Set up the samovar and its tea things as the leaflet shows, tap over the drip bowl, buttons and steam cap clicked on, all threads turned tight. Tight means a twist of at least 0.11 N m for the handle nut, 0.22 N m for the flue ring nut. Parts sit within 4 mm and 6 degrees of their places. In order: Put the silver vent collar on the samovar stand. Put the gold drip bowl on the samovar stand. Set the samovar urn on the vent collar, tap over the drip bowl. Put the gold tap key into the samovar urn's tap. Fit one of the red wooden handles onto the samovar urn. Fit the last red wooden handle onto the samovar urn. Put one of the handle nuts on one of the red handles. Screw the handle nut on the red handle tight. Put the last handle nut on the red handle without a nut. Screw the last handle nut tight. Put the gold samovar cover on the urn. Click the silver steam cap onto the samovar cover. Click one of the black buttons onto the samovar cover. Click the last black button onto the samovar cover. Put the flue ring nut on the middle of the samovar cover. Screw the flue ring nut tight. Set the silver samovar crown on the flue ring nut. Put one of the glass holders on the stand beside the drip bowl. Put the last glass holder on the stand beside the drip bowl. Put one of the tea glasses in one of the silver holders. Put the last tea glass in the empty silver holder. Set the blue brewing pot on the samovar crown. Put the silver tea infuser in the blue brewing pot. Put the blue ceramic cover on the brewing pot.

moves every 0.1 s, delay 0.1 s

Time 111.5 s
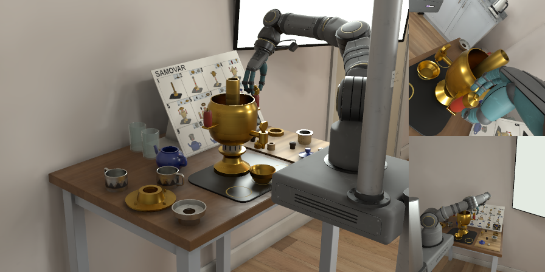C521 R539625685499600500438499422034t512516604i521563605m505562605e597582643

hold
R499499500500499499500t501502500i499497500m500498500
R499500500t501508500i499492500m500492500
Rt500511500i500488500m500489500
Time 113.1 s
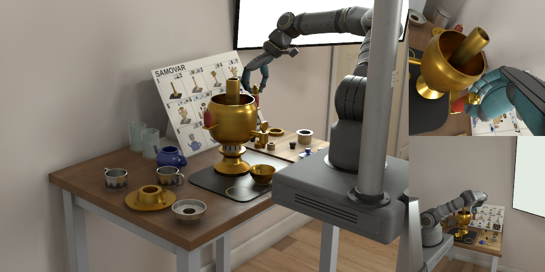C521 R538626685500600500400500495017t512525604i520554604m505555605e615567631

R500501500499563500500
R500501500500559500500
R500498500501541500500
hold
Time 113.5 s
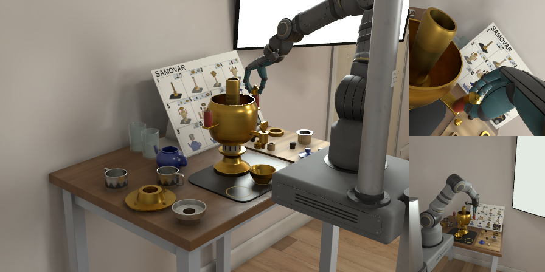C521 R538626684500600499425501567017t512525604i520554604m505555605e603547613

hold
hold
hold
hold
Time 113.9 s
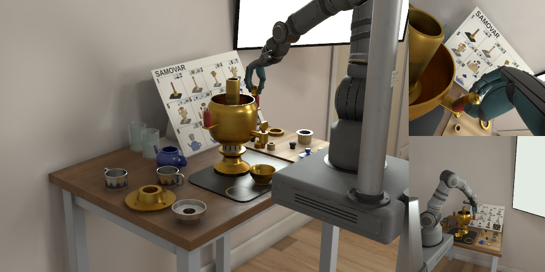C521 R539626684500600500438500578017t513525604i520554605m505555605e597543608

hold
R500498501
hold
R499498501
hold
R500498501
hold
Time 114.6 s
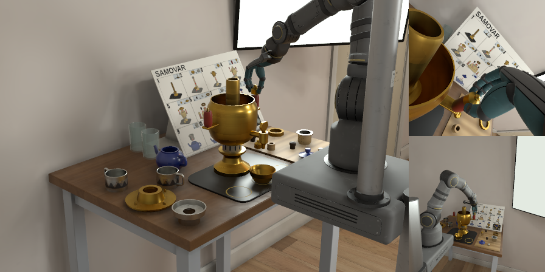C521 R538625684500600500438500578017t513525604i520554605m505555605e597543609

hold
Rt500507498i499497499m500496498
Rt499500500i500499500m500499500
Rt500499500i500501500m500501500
Rt500499500i500502500m500502500
Rt500499500i500503500m500503500
Rt500498500i500503500m500503500
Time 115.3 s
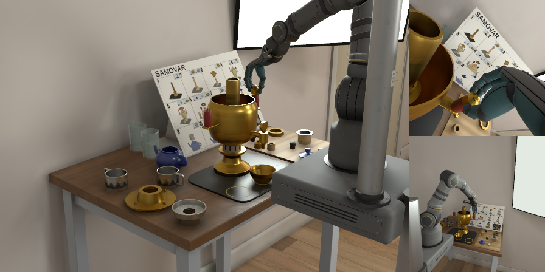C521 R538625685500600500438500578022t513522604i520557605m505557605e597543608

Rt500494500i500506500m500505500
Ri500504500
Ri500503500m500503500
Rm500502500
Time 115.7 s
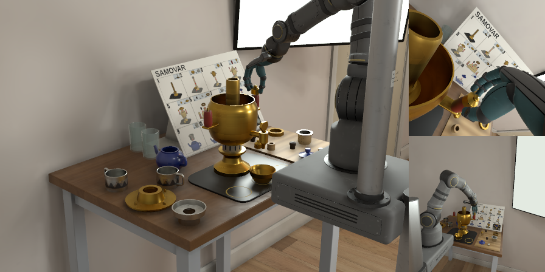C521 R538625685500600500438500578031t513518604i520561605m505561605e597543608

R500500500500497500500
R499501500500490500500i500501500
R499501501499477500500
R499500501499461500500e543530534
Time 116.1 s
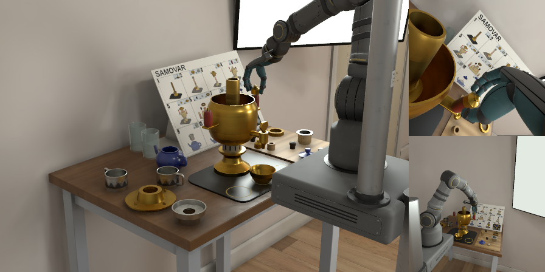C521 R538626684500600500428501570033t513516604i520562605m505563605e601545612

R500499502500449501500
R501499501500443501500
R501499501500442501500
R500500501500442501500
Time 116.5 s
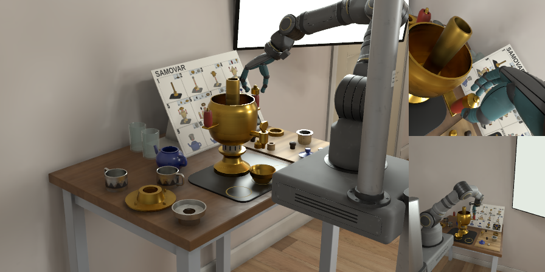C521 R538625685500600500402500519034t513516604i520563605m505563605e614558624

R499501500500442500500
R499501500500442500500
R499501500500442499500
R499501500500442499500
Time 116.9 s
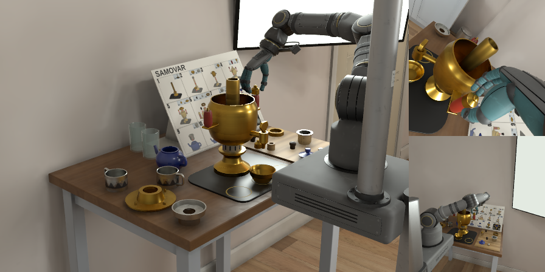C521 R538625685499600501420499440034t513516604i520563605m505563605e605578641

R499501499499452499500
R499500498499472499500
hold
hold
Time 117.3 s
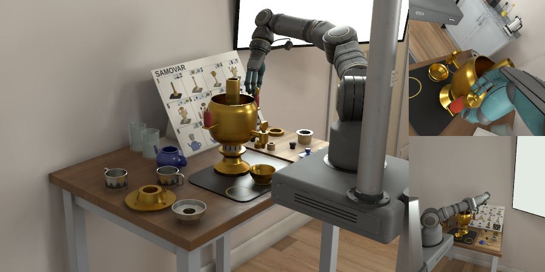C521 R538625685499600499452499412034t513516604i520563605m505563605e591584644

Rt500505500i500495500m500495500
Rt500511500i500490500m500489500
Rt500511500i500489500m500489500
Rt500502500i499500500m500499500
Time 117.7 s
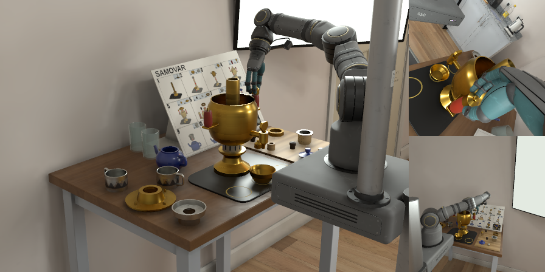C521 R538625685500600500452499412020t513522605i520555605m505555605e591584644

Rt501505498i499501500m500501499
Rt501512496i499498499m500498498
Rt501515495i499495498m500495497
Rt501515496i499493498m500493498
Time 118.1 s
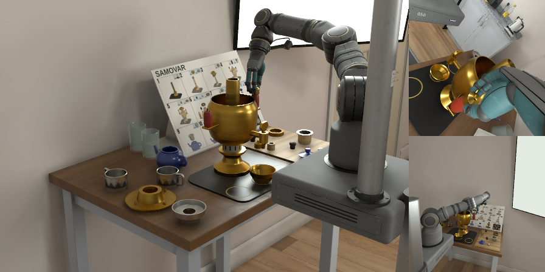C521 R538625685500600500452499412018t513525604i520556605m505555605e591584644

R499499500500511500500i499493498
R499499500500532500500e536483491
R500499500500551500500t501511497i500495499m499496499
R501499499500560500500t501509498i500496499m499497499
